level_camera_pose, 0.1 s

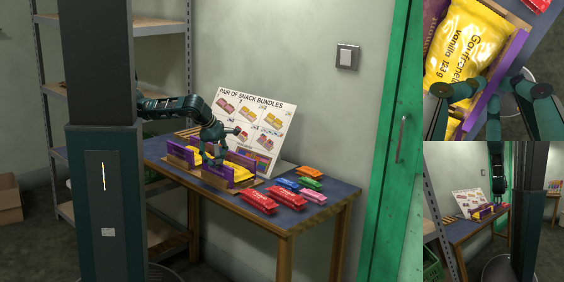R 20 641 1518, 11 99 -3, -75 7 -66, 19, tips 0 -20 153, 15 8 152, -15 9 152. Base. Camera 730, 0 34 94, 100 -1 0
R505660630511599497425507434019t500500500i500500500m500500500 B500500500

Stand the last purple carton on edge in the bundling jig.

R505660630512599497425507434033t500493499i507504500m492505500
